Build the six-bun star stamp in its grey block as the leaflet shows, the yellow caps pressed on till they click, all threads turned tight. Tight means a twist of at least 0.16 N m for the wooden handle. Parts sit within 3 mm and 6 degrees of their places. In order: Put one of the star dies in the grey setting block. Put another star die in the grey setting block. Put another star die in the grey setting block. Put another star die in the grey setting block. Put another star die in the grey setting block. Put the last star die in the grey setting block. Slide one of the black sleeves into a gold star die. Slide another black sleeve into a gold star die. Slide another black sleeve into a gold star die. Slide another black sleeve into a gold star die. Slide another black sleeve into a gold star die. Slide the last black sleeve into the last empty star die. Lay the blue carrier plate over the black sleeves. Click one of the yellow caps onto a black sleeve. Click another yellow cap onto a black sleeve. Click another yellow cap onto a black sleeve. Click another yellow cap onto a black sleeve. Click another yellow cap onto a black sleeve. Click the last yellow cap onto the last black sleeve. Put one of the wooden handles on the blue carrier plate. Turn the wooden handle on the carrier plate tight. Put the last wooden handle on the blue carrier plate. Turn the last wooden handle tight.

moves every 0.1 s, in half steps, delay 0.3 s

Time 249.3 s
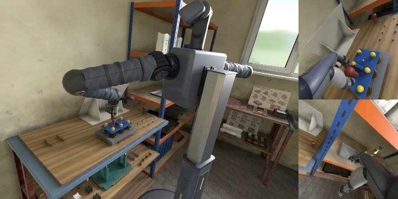C519 R589562586500600500435500576096t515488623i521606624m504606625r487607622l472604602e673523526 L453618481500600500532500405039t515481624i524427625m506426625r490459566l479460559e437540387

Lt502482495i499509497m500507497r500500498l500500498
L500500500498506500500t503474491i498514496m500511495r500500497
L500500500500526500500t502477493i498513497m500510497l501500497
L500500500500548500500t502477493m500510497r500500497
L500500498498564500500r500500497l501499498
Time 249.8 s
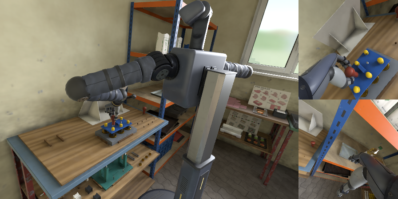C519 R589562586500600500435500576096t515488623i521606624m504606625r487607622l472604602e673523526 L453618481499600501560501420029t515475624i524431625m506431625r490459565l479460559e438546389

L500500498498572500500t501478494l500500498e491454495
L500500498500570500500t501481494i499511497m500508497r500499497l500500498e487454506
L498500500500562498500t501482495l500500498
L500500500500554498500t501483496i499510498m500507498r500499497l500499498e487472518
L500500500500550500500t500484496i499509498l500499498
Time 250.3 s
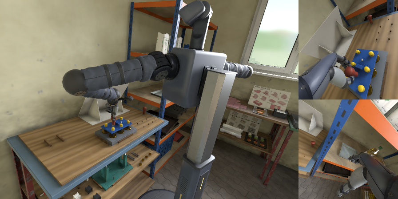C519 R589562586500600500435500576096t515488623i521606624m504606625r487607622l472604602e673524526 L453619481499600500518500402028t516474624i524431625m506431625r490459561l479460555e436537386

L498500500500550502500m500506498r500499498l500499498
L500500500498554500500t500485496
L500500500498558500500i498508498m500506498r500499499l500499499
L500500500500560500500t501486496
L500500500500566500500
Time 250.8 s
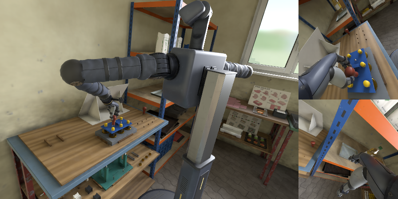C519 R589562586500600500435500576096t515488623i521606624m504606625r487607622l472604602e673524526 L452618481499600500467500406028t515475624i524431625m506431625r490458557l478459552e433531391

L500500500500584500500e486516557
L502500500498600500500t500484496i499509498
L502500500498608500500m500507498
L500500500500610500500t500483496e489512591
L500500500500610502500
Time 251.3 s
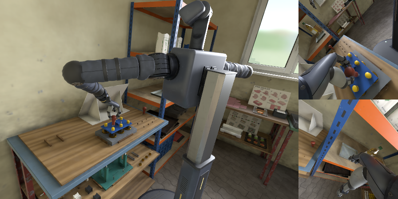C519 R589562586500600500435500576096t515488623i521606624m504606625r487607622l472604602e673523526 L452619481499600501418500443029t515475624i524431625m506431625r490457556l478458551e430533400

L500500500497608504500m500506498
L500500500497608504500t501484496e504502585
L500500498500610502500
L500500498500610502500t501485496i499508498e508492570
L500500498498602502500m500505498
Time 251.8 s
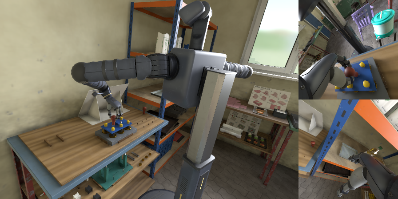C519 R589562586500600500435500576096t515488623i521606624m504606625r487607622l472604602e673524526 L453618481500600501408499540028t515475624i524432625m506431625r490457556l478458551e428537424

L500500500498582502500t500486496
L500500498500556502500i499507498
L500498498500528502500
Lt501483496i499508498m500506499
Lt501481495m500506498
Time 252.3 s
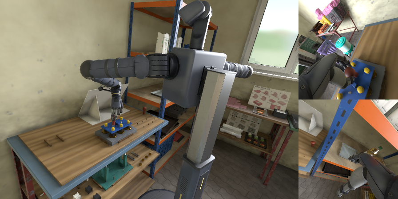C519 R589562586500600500435500576096t515488623i521606624m504606625r487607622l472604602e673523526 L453619481500600500478500597029t515475624i524432625m506431625r490457556l478458551e430536440

Li499509498
Lt500488497i499506499m500504499
Lt500497500i500501500m500501500
Lt500501500i500499500m500499500
L500500498502498500500t500502500i500498500m500498500
L500500500502492500500t500503500i500496500m500496500
L500500500500474500500
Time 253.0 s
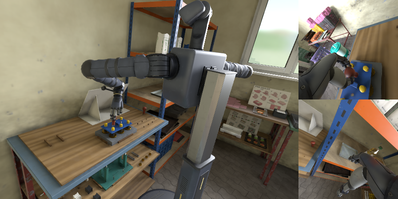C519 R589562586500600500435500576096t515488623i521606624m504606625r487607622l472604602e673523526 L453618481499600500490500599029t515475624i524432625m506431625r490457556l478458551e430536442

L500500500500452500500
L500500500500426500500i500499500r500501504l500500503e494502471
L498500498500408500500m500499500l501502505
L498500498502400500500r500503504l501502506
L500500498502398500500r500501505l500501503e492500430
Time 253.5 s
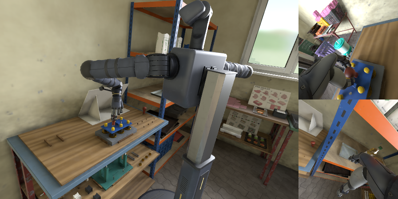C519 R589562586500600500435500576096t515488623i521606624m504606625r487607622l472604602e673523526 L453618481499600500470499596037t515480625i524427626m506427625r490457556l478458551e430537439

L500500500502400498500i499499500r500501505l500500502
L500500500502400498500r500499503l500500502
L500500500502398500500r500500502e503490413
L500498500502398500500
L500500498502400500500r500500501
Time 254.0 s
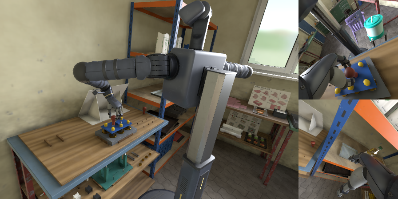C519 R589562586500600500435500576096t515488623i521606624m504606625r487607622l472604602e673524526 L453619481499600499406499535038t515480625i524427626m506426625r490460564l478460557e428537423

L500500498502402500500l501501501
L502500498502410500500e514478433
L502500500502418500500
L502498500502428500500
L502498500502438500500
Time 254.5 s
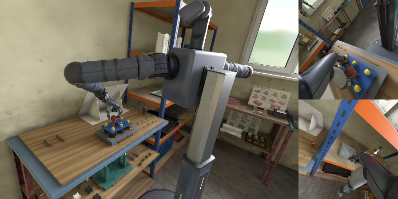C519 R589562586500600500435500576096t515488623i521606624m504606625r487607622l472604602e673524526 L452619481499600498417498444039t515480625i523426626m506426625r490460566l478460559e430534401

L502500500502446500500
L502500500502448500500t500496500i500504500m500503500e509506477
L502500498500448500500t500494500i500505500m500510500
L500500500500450500500i500505500m500505500
L498498502502468500500t500495500i500501500m501500500
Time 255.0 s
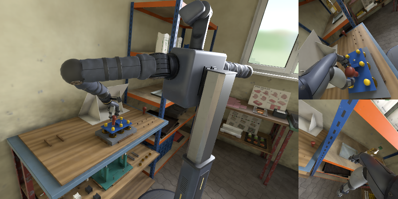C519 R589562586500600500435500576096t515488623i521606624m504606625r487607622l472604602e673523526 L452618481499600499463498407039t515480625i523426626m506426625r490460566l479461560e433531391

Lt501494498i500503499m500503498
Lt502482495i499508498m500510497r500500498l500500498
Lt504472490i499515496m499515494r500500497
Lt503478493i499512497m499512496l501500497
L500500500500504500500t503478493r500500497
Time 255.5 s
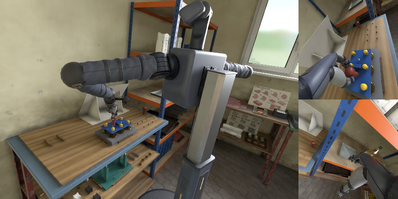C519 R589562586500600500435500576096t515488623i521606624m504606625r487607622l472604602e673524526 L453618481500600499500499400031t514476625i523430626m506430625r490460566l479461560e435533388

L500500500500520500500r500500497l501499497
L502500500498538500500
L502500500498548500500r500500497l500500498
L500500500500550500500t501478493l500500498
L500500500500550500500r500499497l500500498
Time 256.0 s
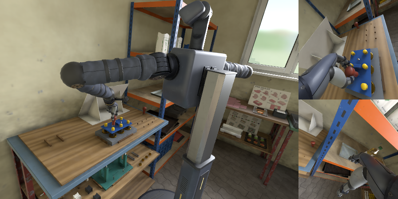C519 R589562586500600500435500576096t515488623i521606624m504606625r487607622l472604602e673524526 L452619481500600500494500400027t516474624i524431625m505432625r490460562l479461556e434532388

L500500500500554500500
L500500500500566500500i498512497m501510497l500499498
L500500500500578500500r499499498
L500500500500586500500
L500500500498594500500e486516571
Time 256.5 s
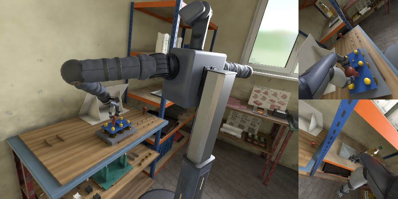C519 R589562586500600500435500576096t515488623i521606624m504606625r487607622l472604602e673524526 L452619481499600499450499414027t516474624i524431625m505432625r491459558l479460553e432531393

L500500498498598500500t500478493r500498499l500499500
L500500498500598500500e490512585
L500498498500582500500
L500498498498562502500t501476493m500512496
L500498498498538502500
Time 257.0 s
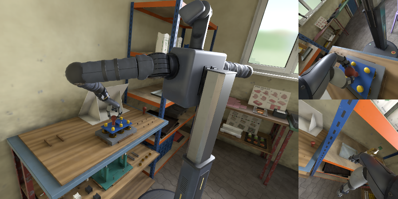C519 R589562586500600500435500576096t515488623i521606624m504606625r487607622l472604602e673523525 L453619481499600500402499478028t516474624i524431625m506432625r490458556l478459551e429536409

hold
hold
L500500498500520500500t502475491i498513496
L500500498500538500500t503472490i498514496m499514495
L500500500500546500500
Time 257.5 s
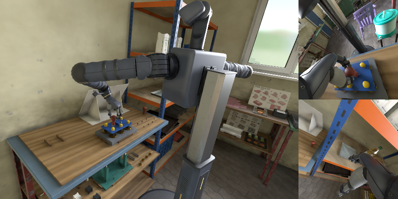C519 R589562586500600500435500576096t515488623i521606624m504606625r487607622l472604602e673523526 L453619481499600500404499527028t515474624i524431625m506431625r490457556l478458551e428537421

L500500500498546500500i498515496e501494536
L500498498498546502500
L500498498500546502500
L500500498500546500500
L500500498500546500500t502473491i498514496m501513495
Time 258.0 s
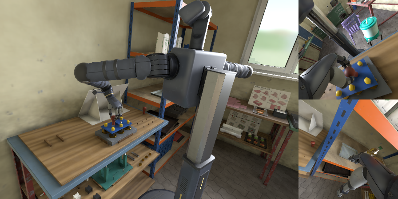C519 R589562586500600500435500576096t515488623i521606624m504606625r487607622l472604602e673524526 L453619481499600500417500555027t515474624i524431625m505432625r490457556l478458551e428538428

L500500498498546500500
L498500498498546500500t500474491m501511496
L498498498500546500500t498474491i499513496e502490525
L498498498500546502500t497475491m500510496
L498500498500548502500t496475491
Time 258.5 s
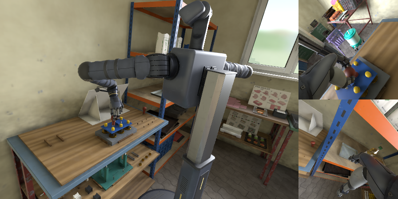C519 R589562586500600500435500576096t515488623i521606624m504606625r487607622l472604602e673524526 L453619481499600500448500585027t518474624i523431625m506433625r490457556l478458551e429538436

L498500498498546500500t495474491
L498498498498534500500t494473490i500514496
L500498498500522500500t494472490m500511496
L500500498500518500500
L500500498500498500500
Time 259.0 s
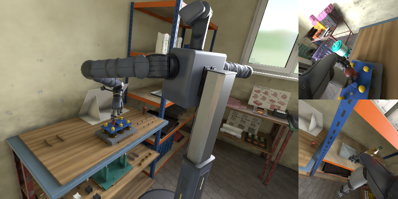C519 R589562586500600500435500576096t515488623i521606624m504606625r487607622l472604602e673524526 L453619481499600500488500599027t520475624i523432625m506433625r490457556l478458551e430536441

Lt491472490
hold
hold
hold
L500500498500518500500t491473490
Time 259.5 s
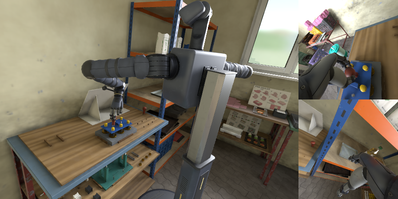C519 R589562586500600500435500576096t515488623i521606624m504606625r487607622l472604602e673524526 L453619481499600500495500600026t520474624i524432625m505433625r490457556l478458551e430536442

L500500498500532500500
L500500498500524500500t489473490i498512497m502510496
Lt496481494i498508498m501509497
Lt497493499i500502500m500503499
Lt500501500i500498500m499500500
Lt499502500i501497500m499498500
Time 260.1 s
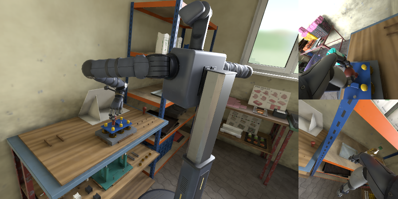C519 R589562586500600500435500576096t515488623i521606624m504606625r487607622l472604602e673524526 L452619481499600500508500600026t520474624i524434625m505433625r490457556l478458551e430536443

Lt499503500i500496500m500497500
Lt499504500i500495500m500496500
Lt497507500i500495500m501494500r500502504l501502502
Lt496505500i500496500l501503503
Lt496502500m501497500r500502507l500502505
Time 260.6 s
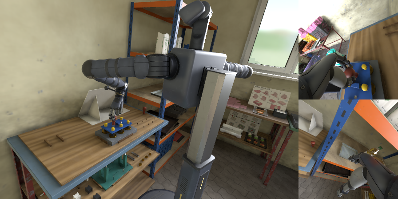C519 R589562586500600500435500576096t515488623i521606624m504606625r487607622l472604602e673524526 L453619481499600500510500600032t521477624i525430625m504430625r490457556l478458551e430536443

L500492500t497500500m501499500r500500504
L500474500i499499500r500500502l500500502
L503462505500498500500t499502500i499497500m501497500r500500502l501500502
L510462512500494500500
L525466526500486500500r500500502
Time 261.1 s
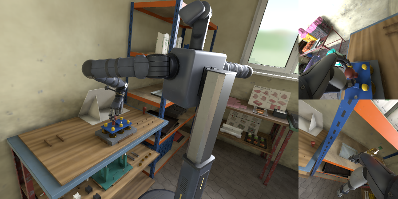C519 R589562586500600500435500576096t515488623i521606624m504606625r487607622l472604602e673524526 L453618481499600500510500599043t516483624i524425625m506424625r490459562l478461556e430536443

L544468545500474500500r500500502l500500502e512494542
L560472561500466500500e520496559
L567476566500464500500r500501501
L569480565500464500500r500501501
L570486563500462498500
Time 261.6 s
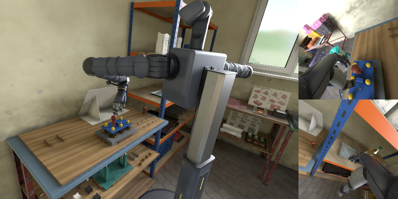C519 R589562586500600500435500576096t515488623i521606624m504606625r487607622l472604602e673524526 L457609485499600500502500600047t515484625i523422625m506422625r490459564l479461558e431533447

L570490561502462498500
L571494557502462500500e530510547
L573500553502462500500e532510547
L573506551502462500500e531516539
L574514547502462498500e530522533
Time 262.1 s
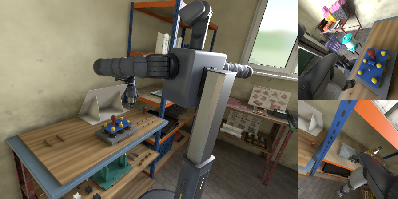C519 R589562586500600500435500576096t515488623i521606624m504606625r487607622l472604602e673524526 L477603504499600499465500593047t515484625i523422625m506421625r490460566l479461559e438535463

L573522541502462498500e530522531
L570530534500464498500
L566534532502464500500
L560540531502462500500
L552540530502462498500
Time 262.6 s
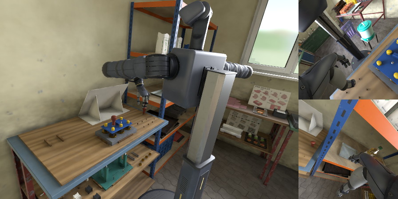C519 R589562586500600500435500576096t515488623i521606624m504606625r487607622l472604602e673524526 L497606518499600499434500575047t515484625i523422625m506421625r490460566l479461559e447540474

L544540529502462498500
L536538530502462500500e516522504
L526536532502462500500e514516504
L517530535502462500500
L511526536502462500500
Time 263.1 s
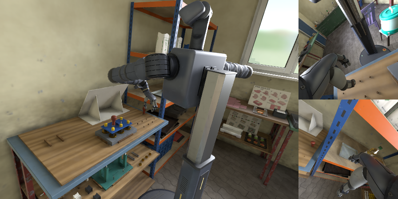C519 R589562586500600500435500576096t515488623i521606624m504606625r487607622l472604602e673524526 L513616527500600499412500547047t515484625i523422625m506421625r490460566l479461559e454549477

L506522539502462500500
L500518542502464500500
L496514544502464498500
L493510547502462498500
L489508549500462500500e507498507
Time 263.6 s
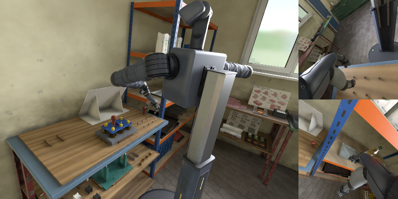C519 R589562586500600500435500576096t515488623i521606624m504606625r487607622l472604602e673524526 L517624537499600499401499512047t515484625i523422625m506421625r490460566l479461559e457553478

L487506549500462500500e506494511
L485504550502462500500
L484502552502462500500
L482500552502464500500
L478500551502464500500
